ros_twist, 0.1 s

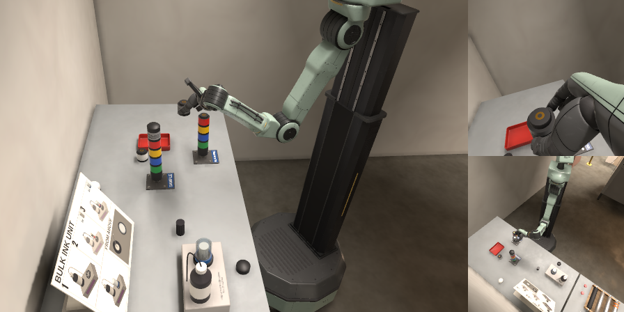R 539 -277 338, 43 -56 -71, -80 -60 -1, 27, tips 19 23 148, 20 85 150, 8 54 76, -14 52 68. Base. Camera 1097 879 1106, -45 -65 -61, -85 52 8

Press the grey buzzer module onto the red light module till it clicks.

twist: {linear: {x: -0.226, y: 0.006, z: -0.051}, angular: {x: 0.00, y: 0.00, z: 0.00}}
gripper: {position: 0.012}
thumb: {thumb_x: 0.000, thumb_y: 0.000, thumb_z: 0.000}
index: {index_x: 0.000, index_y: 0.000, index_z: 0.000}
middle: {middle_x: 0.000, middle_y: 0.000, middle_z: 0.000}
ring: {ring_x: 0.000, ring_y: 0.000, ring_z: 0.000}
cmd_vel: {linear: {x: 0.000, y: 0.000}, angular: {z: 0.00}}
